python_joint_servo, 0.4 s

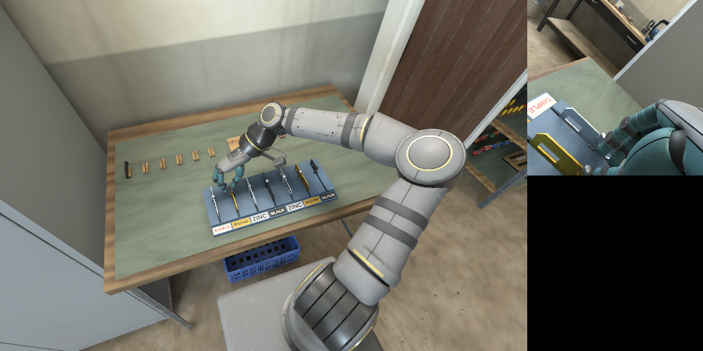R joints 68 58 81 110 -11 55 -77, 415 93 71, -6 18 -98, 0 98 18, 8, tips 12 28 105, 21 49 106, 5 49 105. Torso joints 508. Base. Camera 10 134 623, 58 -20 -79, -32 -95 0
arm.servo_j([1.180, 1.009, 1.417, 1.918, -0.200, 0.967, -1.350])
arm.gripper.move(0.008)
arm.move_thumb(0.012, 0.028, 0.105)
arm.move_index(0.021, 0.049, 0.106)
arm.move_middle(0.005, 0.049, 0.105)
torso.move(0.508)
base.move(0.000, 0.000, 0.000)

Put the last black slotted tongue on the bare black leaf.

arm.servo_j([0.869, 0.983, 1.345, 1.779, -0.252, 0.780, -1.271])
arm.gripper.move(0.020)
arm.move_thumb(0.013, 0.023, 0.104)
arm.move_index(0.020, 0.057, 0.105)
arm.move_middle(0.005, 0.056, 0.105)
